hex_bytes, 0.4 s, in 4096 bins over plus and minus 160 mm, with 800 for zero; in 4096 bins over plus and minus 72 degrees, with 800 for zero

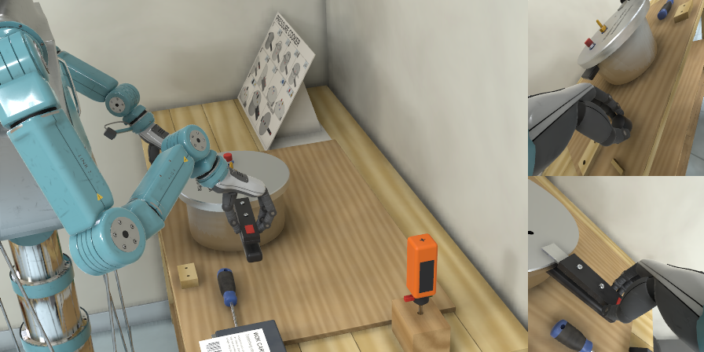R -91 836 1389, 0 100 0, 98 0 18, 27, tips 15 25 124, 21 66 126, 5 66 125. L -302 932 1801, 0 100 0, -95 0 30, 24, tips 15 -26 125, 24 -64 125, 7 -65 126. Base. Camera 994, -3 46 88, 100 7 0

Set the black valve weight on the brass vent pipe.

800800800800800800E068008008008008008008008008008E665A47A800800800E847FF7DC7E87FD8187F37F78137F5800800800
